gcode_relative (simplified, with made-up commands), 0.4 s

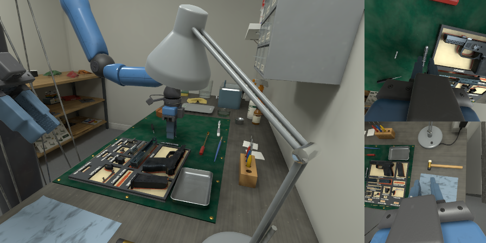R 467 -306 241, 62 15 -77, 24 -97 0, 27. L 545 161 51, 0 0 -100, 0 -100 0, 17. Base. Camera 765 -539 374, -23 91 -34, 96 26 5

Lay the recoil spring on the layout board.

T2 G91 G1 X-0.4 Y0.8 Z-19.1 A0.0 B0.0 C0.4 S16.5
